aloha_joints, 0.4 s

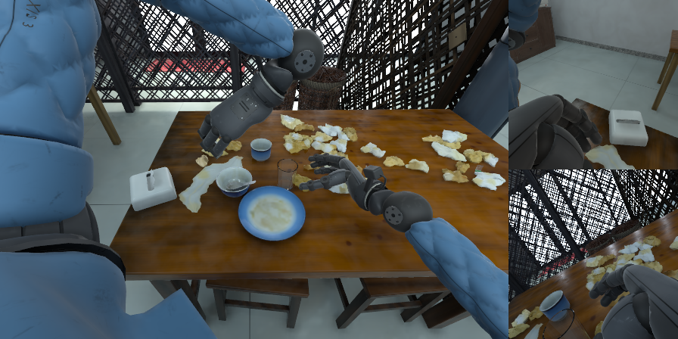R joints 75 1 -73 72 68 -25 63, 587 241 77, -31 85 -42, 94 34 -1, 82, tips 17 -3 124, 28 95 125, 6 96 125, -17 96 121. L joints -23 142 32 111 125 -105 -123, 431 393 197, 10 57 -82, 99 0 13, 30, tips 17 -23 124, 26 -69 125, 6 -70 124, -15 -71 121. Torso joints 174. Camera 200 60 458, 53 52 -67, 70 -71 0
[-0.396, 2.482, 0.551, 1.935, 2.181, -1.832, -2.141, 0.31, 0.017, -0.023, 0.124, 0.026, -0.069, 0.125, 0.006, -0.070, 0.124, -0.015, -0.071, 0.121, 1.310, 0.014, -1.275, 1.257, 1.180, -0.435, 1.097, 0.85, 0.017, -0.003, 0.124, 0.028, 0.095, 0.125, 0.006, 0.096, 0.125, -0.017, 0.096, 0.121, 0.174]

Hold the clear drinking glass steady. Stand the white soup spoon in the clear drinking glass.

[-0.561, 2.472, 0.643, 1.747, 2.306, -1.813, -1.947, 0.31, 0.017, -0.024, 0.124, 0.026, -0.070, 0.124, 0.006, -0.070, 0.125, -0.015, -0.070, 0.121, 1.319, 0.000, -1.280, 1.232, 1.197, -0.433, 1.081, 0.86, 0.017, -0.003, 0.124, 0.028, 0.095, 0.125, 0.006, 0.097, 0.125, -0.017, 0.096, 0.121, 0.173]
